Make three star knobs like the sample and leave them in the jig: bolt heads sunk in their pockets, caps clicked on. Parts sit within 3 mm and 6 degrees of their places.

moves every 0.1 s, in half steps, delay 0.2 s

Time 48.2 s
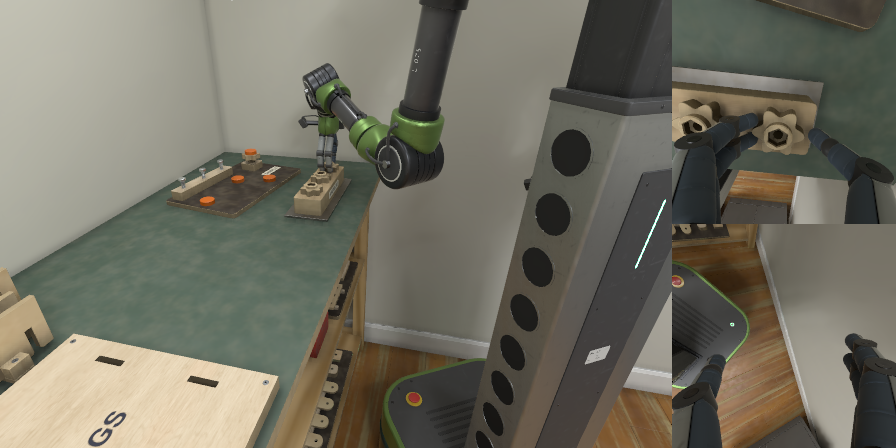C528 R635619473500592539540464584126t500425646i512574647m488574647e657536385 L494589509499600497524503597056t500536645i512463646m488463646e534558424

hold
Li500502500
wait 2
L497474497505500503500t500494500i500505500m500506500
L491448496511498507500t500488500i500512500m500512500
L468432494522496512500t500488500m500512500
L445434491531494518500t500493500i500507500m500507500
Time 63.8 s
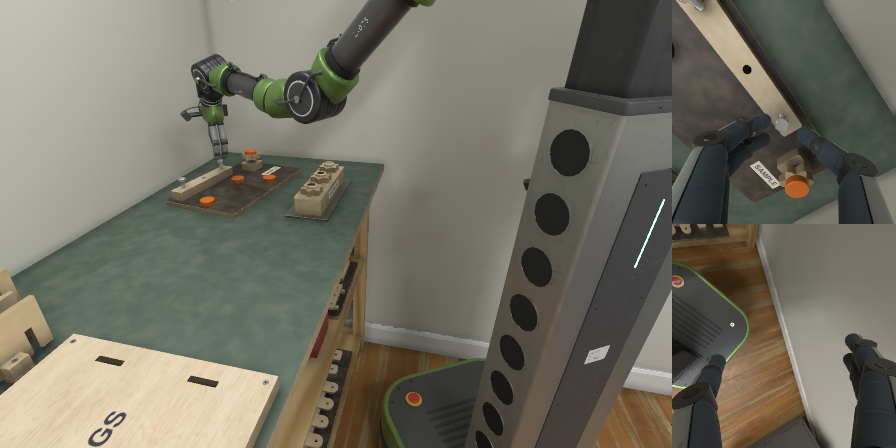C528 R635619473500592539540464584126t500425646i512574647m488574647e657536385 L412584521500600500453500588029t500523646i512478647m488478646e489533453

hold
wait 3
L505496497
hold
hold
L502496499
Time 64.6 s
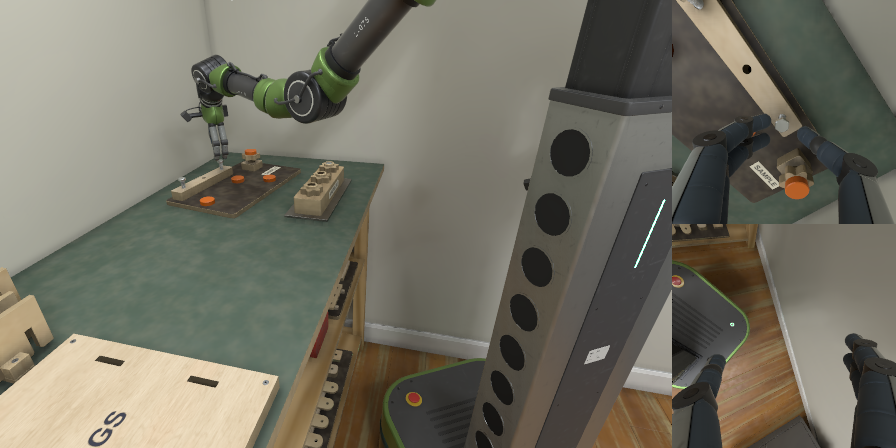C528 R635619473500592539540464584126t500425646i512574647m488574647e657536385 L412584521500600500453500588029t500523646i512478647m488478646e489533453

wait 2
L502508499500502500500t500497499i500502499m500501500
L502518499t500492498i500506498m500505499
L502526499t500497499i500503499m500501500
L502526499t500493498i500506499m500506499
L502518499t500503501i500499501m500500501
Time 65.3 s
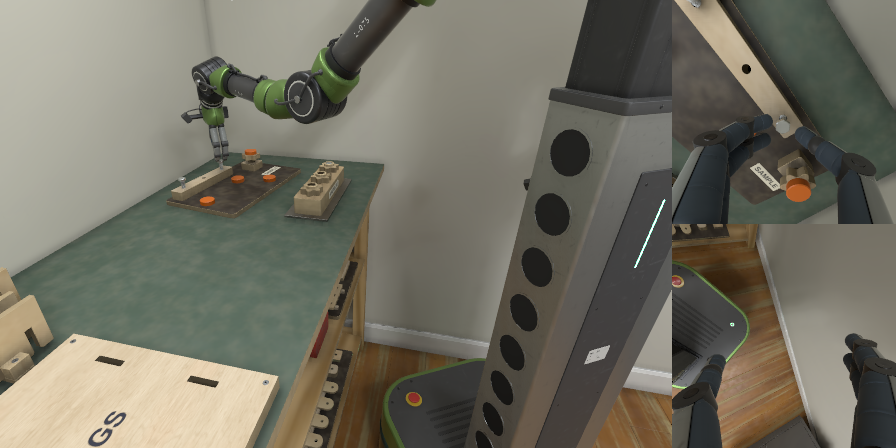C528 R635619473500592539540464584126t500425646i512574647m488574647e657536385 L412586521500600500454500589021t500518644i512481646m488480646e489533453

hold
hold
Lt500497501i500503501m500504500
Li500505500m500506500
Lt500495500
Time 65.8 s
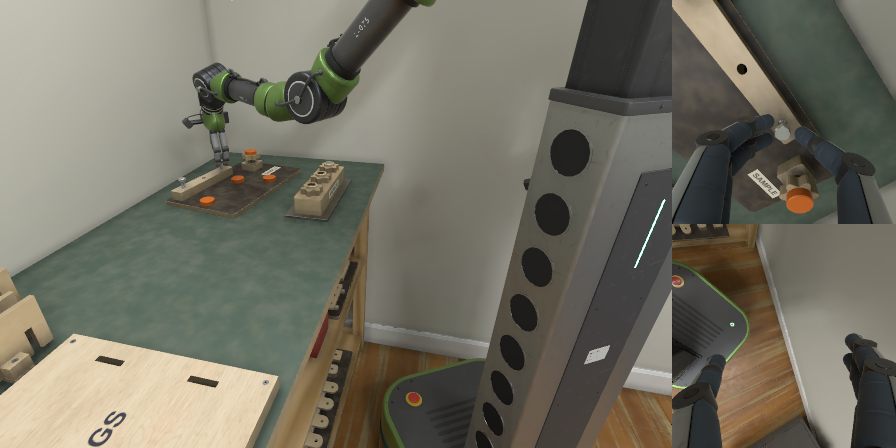C528 R635619473500592539540464584126t500425646i512574647m488574647e657536385 L412589521500600500454500589023t500521645i512481647m488481647e489533453

Lt500494500i500506500m500506500
L502498499t500494500i500505500m500506500
Li500505500m500506500
Lt500497499i500503499m500503499
Lt500491496i500507497m500507497
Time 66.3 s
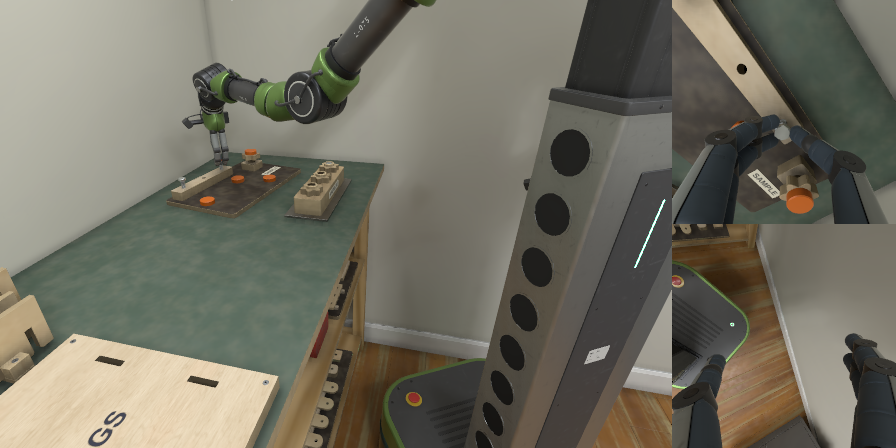C528 R635619473500592539540464584126t500425646i512574647m488574647e657536385 L412589521500600500454500589010t500514646i512487647m488487647e489533453

Lt500485492i500511495m500511494
Lt500484492i500512495m500513494
Lt500484493i500512495m500514494
hold
Lt500486494
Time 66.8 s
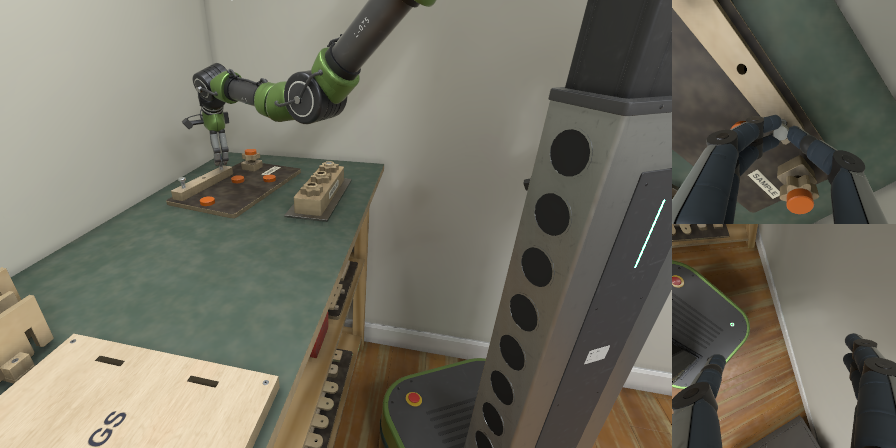C528 R635619473500592539540464584126t500425646i512574647m488574647e657536385 L412589521500600500454500589005t500511645i512489646m488489647e489533453

Li500513495
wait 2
L502472500
L502448499501502502500
L507422496506506510500
L518410486512508517500
L533410473520512526500
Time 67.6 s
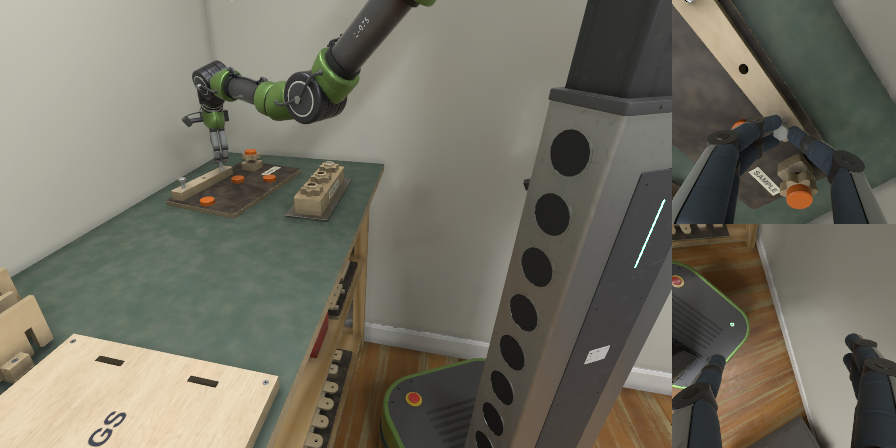C528 R635619473500592539540464584126t500425646i512574647m488574647e657536385 L412585521500600500454500589005t500511645i512489646m488489647e489534453

L551420461525516533500
L568434449526518535500
L581446439526520537500
L591460430525522539500
L601470424521526540500
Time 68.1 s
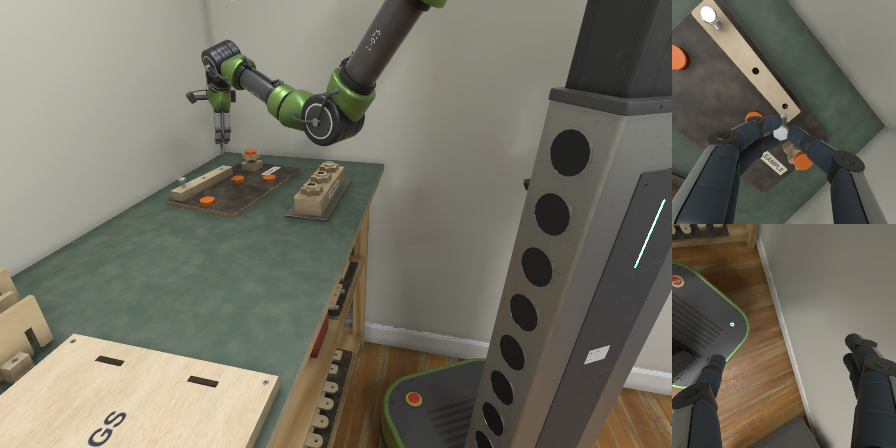C528 R635619473500592539540464584126t500425646i512574647m488574647e657536385 L419569516482597515464479591005t500511645i512489647m488489647e504547441

L609478417518528537500
L616484411510530533500
L621490408502532525500
L621494408494534517500
L619496410482534506500
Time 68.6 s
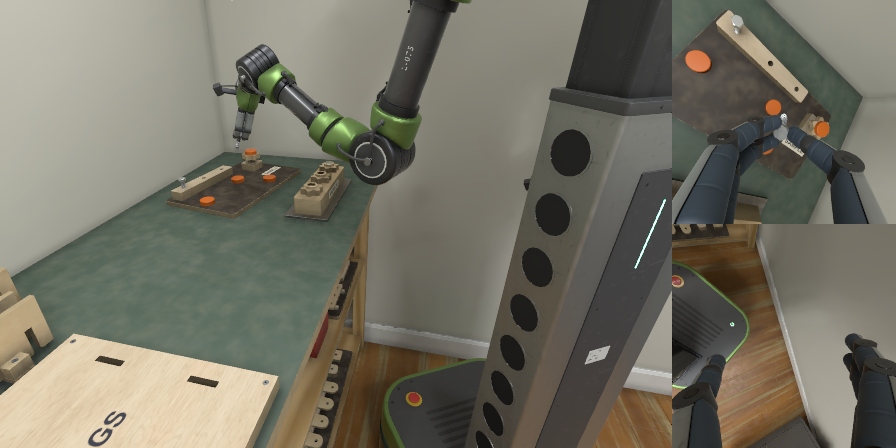C528 R635619473500592539540464584126t500425646i512574647m488574647e657536385 L439564501463587532489462592005t500511645i512489647m488489647e529558421

L618498412474534496500
L611500416468532486500
L604500420464530477500
L594502428463526473500
L588504433462524468500
